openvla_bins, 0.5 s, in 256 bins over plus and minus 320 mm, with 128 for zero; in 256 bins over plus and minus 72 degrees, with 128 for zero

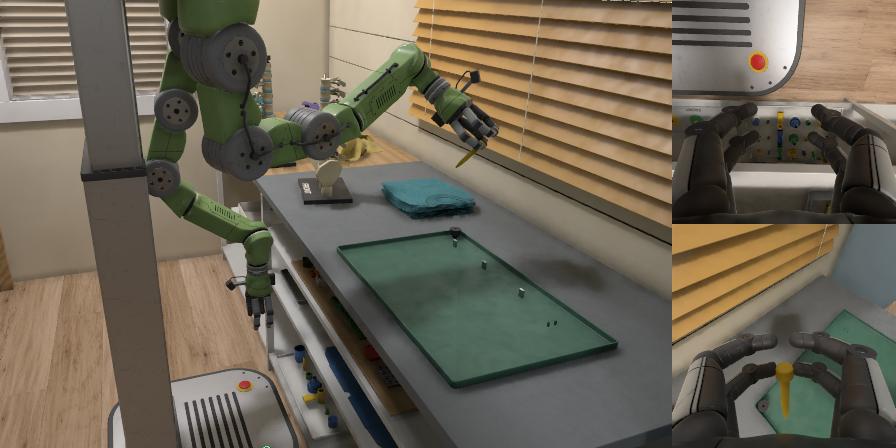R 341 -180 1240, 70 71 -12, -42 26 -87, 10, tips 18 -13 130, 18 13 131, -18 16 132, -18 -15 131. L -222 271 1636, -2 92 39, -35 -37 86, 59, tips 18 38 146, 18 -38 147, -18 -38 146, -18 38 147. Base. Camera 1320, 2 -92 -39

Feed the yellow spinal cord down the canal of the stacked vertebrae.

107 86 161 121 118 102 21 128 128 128 128 128 128 128 127 127 128 128 127 128 128 128 128 128 128 120 128 128 128 128 128 128 128 128 128 128 128 128 128 128 128
